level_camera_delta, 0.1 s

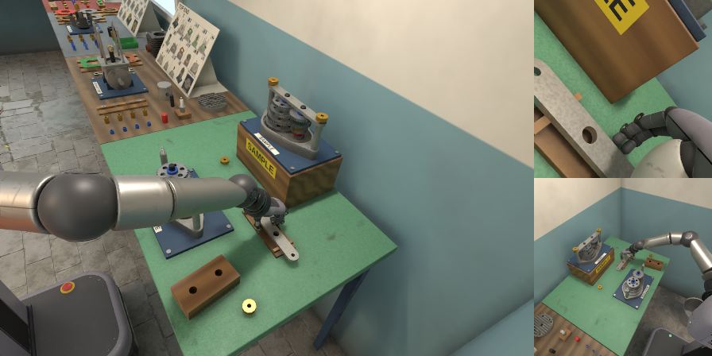R 65 610 503, 0 100 0, 83 0 55, 42, tips 13 13 104, 20 67 106, 5 67 105, -8 34 56. Base. Camera 636, 7 67 74, 99 -10 0

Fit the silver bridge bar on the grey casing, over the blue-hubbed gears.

R500500500500500500491t500505500i500495500m500495500r499500500 B500500500
